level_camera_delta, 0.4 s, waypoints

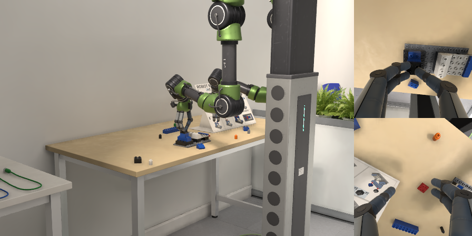R 219 428 2438, 0 100 0, -13 0 -99, 74, tips 0 -46 145, 12 45 146, -12 45 146. L 36 443 2200, -2 100 -3, 67 4 74, 9, tips 0 13 144, 12 -13 146, -12 -13 145. Base. Camera 1310, 0 17 98, 100 0 0

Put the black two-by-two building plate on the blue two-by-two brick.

R551501507501546501487t500510500i500493500m500493500 L500497500500500500520t500514501i500487501m500487501 B500500500
